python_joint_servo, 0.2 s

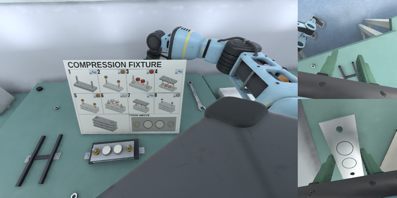R joints 110 49 -85 77 91 -81 -45, 603 -333 55, 6 15 -99, -96 30 -1, 56. L joints 108 85 -64 134 -79 102 -11, 341 370 170, 0 0 -100, 88 48 0, 41. Torso joints 393. Base. Head -34 50. Camera 184 -43 473, 53 -37 -76, -57 -82 0
right.servo_j([1.916, 0.854, -1.477, 1.348, 1.592, -1.415, -0.790])
right.gripper.move(0.056)
left.servo_j([1.880, 1.479, -1.111, 2.338, -1.385, 1.779, -0.192])
left.gripper.move(0.041)
torso.move(0.393)
base.move(0.000, 0.000, 0.000)
head.move(-0.602, 0.869)

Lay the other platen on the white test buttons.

right.servo_j([1.947, 0.980, -1.459, 1.460, 1.620, -1.463, -0.799])
right.gripper.move(0.046)
left.servo_j([1.878, 1.481, -1.112, 2.339, -1.387, 1.777, -0.192])
head.move(-0.600, 0.869)
